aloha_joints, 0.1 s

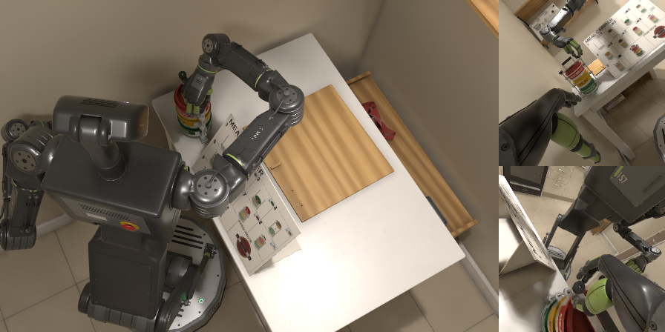R joints 88 27 -98 86 126 -89 -104, 395 -84 228, 0 1 -100, -94 35 1, 32, tips 15 23 124, 24 70 125, 7 70 125, -10 40 66, -22 40 59. L joints -35 12 38 132 86 -85 -66, 234 252 144, 21 -31 -93, -55 75 -37, 96, tips 15 12 123, 21 -106 124, 4 -106 125, -13 -107 122, -28 -104 102. Torso joints 472. Base. Camera -356 -372 1650, 39 6 -92, 24 -97 4
[-0.603, 0.215, 0.663, 2.308, 1.499, -1.478, -1.154, 1.00, 0.015, 0.012, 0.123, 0.021, -0.106, 0.124, 0.004, -0.106, 0.125, -0.013, -0.107, 0.122, -0.028, -0.104, 0.102, 1.544, 0.474, -1.711, 1.502, 2.197, -1.551, -1.816, 0.33, 0.015, 0.023, 0.124, 0.024, 0.070, 0.125, 0.007, 0.070, 0.125, -0.010, 0.040, 0.066, -0.022, 0.040, 0.059, 0.472, 0.000, 0.000, 0.000]

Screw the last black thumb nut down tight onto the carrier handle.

[-0.603, 0.214, 0.662, 2.307, 1.498, -1.477, -1.157, 1.00, 0.015, 0.012, 0.123, 0.021, -0.106, 0.124, 0.004, -0.106, 0.125, -0.013, -0.107, 0.122, -0.028, -0.104, 0.102, 1.557, 0.348, -1.733, 1.436, 2.128, -1.748, -2.124, 0.33, 0.015, 0.022, 0.124, 0.024, 0.070, 0.125, 0.007, 0.070, 0.125, -0.010, 0.040, 0.065, -0.021, 0.039, 0.060, 0.472, 0.000, 0.000, 0.000]
